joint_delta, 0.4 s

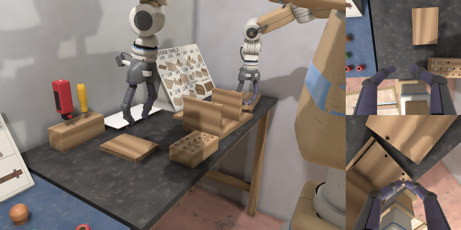R joints 94 53 -125 60 -61 17 -120, 406 -541 68, -1 1 -100, -75 -66 0, 3, tips 0 -10 145, 0 9 146. L joints 101 -1 -104 66 -78 6 -113, 481 79 185, 17 0 -99, -1 -100 0, 33, tips 0 25 146, 0 -25 146. Torso joints 530. Base. Camera 54 560 430, 52 -78 -36, -83 -56 0

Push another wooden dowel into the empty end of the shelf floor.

R489499501495512498501497t500510496i500486493 L500499500499500501500501t500500500i500499500 B500500500
